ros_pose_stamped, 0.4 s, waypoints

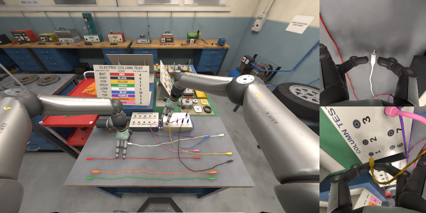R 672 -51 101, 2 26 -96, -96 26 5, 6, tips 0 -14 129, 23 103 128, 0 9 131, -23 104 128. L 480 217 18, -10 0 -100, 99 -13 -10, 18, tips 0 19 129, 23 -101 131, 0 -17 131, -23 -102 129. Base. Head 0 44. Camera 139 1 687, 72 0 -70, 0 -100 0
right_pose: {position: {x: 0.6719, y: -0.0507, z: 0.1006}, orientation: {x: -0.599, y: 0.789, z: 0.099, w: 0.091}}
right_gripper: {position: 0.0057}
right_thumb: {thumb_x: 0.0000, thumb_y: -0.0143, thumb_z: 0.1290}
right_index: {index_x: 0.0230, index_y: 0.1035, index_z: 0.1284}
right_middle: {middle_x: 0.0000, middle_y: 0.0091, middle_z: 0.1310}
right_ring: {ring_x: -0.0230, ring_y: 0.1036, ring_z: 0.1283}
left_pose: {position: {x: 0.4798, y: 0.2175, z: 0.0178}, orientation: {x: -0.751, y: -0.659, z: 0.039, w: 0.032}}
left_gripper: {position: 0.0180}
left_thumb: {thumb_x: 0.0000, thumb_y: 0.0189, thumb_z: 0.1291}
left_index: {index_x: 0.0230, index_y: -0.1010, index_z: 0.1307}
left_middle: {middle_x: 0.0000, middle_y: -0.0168, middle_z: 0.1308}
left_ring: {ring_x: -0.0230, ring_y: -0.1022, ring_z: 0.1293}
base: {forward: 0.0000, left: 0.0000, turn_left: 0.000}
head: {pan: -0.001, tilt: 0.768}

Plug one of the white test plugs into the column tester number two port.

right_pose: {position: {x: 0.6715, y: -0.0503, z: 0.0960}, orientation: {x: -0.600, y: 0.789, z: 0.099, w: 0.091}}
right_gripper: {position: 0.0000}
right_thumb: {thumb_x: 0.0000, thumb_y: 0.0033, thumb_z: 0.1168}
right_index: {index_x: 0.0230, index_y: 0.1038, index_z: 0.1281}
right_middle: {middle_x: 0.0000, middle_y: -0.0189, middle_z: 0.1086}
right_ring: {ring_x: -0.0230, ring_y: 0.1036, ring_z: 0.1285}
left_pose: {position: {x: 0.4800, y: 0.2174, z: 0.0066}, orientation: {x: -0.753, y: -0.656, z: 0.036, w: 0.035}}
left_gripper: {position: 0.0178}
left_thumb: {thumb_x: 0.0000, thumb_y: 0.0188, thumb_z: 0.1285}
left_index: {index_x: 0.0230, index_y: -0.1036, index_z: 0.1282}
left_middle: {middle_x: 0.0000, middle_y: -0.0167, middle_z: 0.1309}
left_ring: {ring_x: -0.0230, ring_y: -0.1025, ring_z: 0.1288}
base: {forward: -0.0001, left: 0.0001, turn_left: 0.000}
head: {pan: -0.003, tilt: 0.769}
